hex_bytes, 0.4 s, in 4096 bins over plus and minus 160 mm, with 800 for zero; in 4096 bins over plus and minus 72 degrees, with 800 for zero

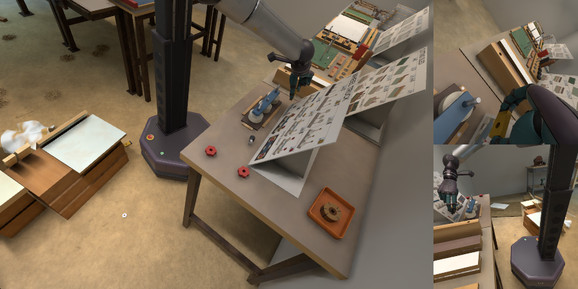R 412 497 707, 24 96 -13, 50 0 87, 49, tips 15 15 124, 24 75 125, 6 83 126, -10 43 56, -22 42 51. Base. Camera 1412, 13 78 61, 99 -17 0

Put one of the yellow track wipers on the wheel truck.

83B63A5CB85D8CAAA4A6E800800800800800800800800800800800800800800800800800800
